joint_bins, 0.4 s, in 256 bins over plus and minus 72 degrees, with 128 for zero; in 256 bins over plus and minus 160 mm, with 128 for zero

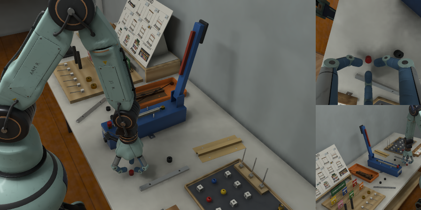R joints 22 23 139 16 11 -38, 273 -123 31, 0 0 -100, 100 0 0, 29, tips 0 -23 133, 19 11 133, -19 11 133. Torso joints 268. Base. Camera 13 -769 863, 39 68 -62, 87 -49 0

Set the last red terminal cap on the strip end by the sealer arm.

127 135 127 139 122 117 51 128 128 128 128 128 128 128 128 128 128 128 128 128
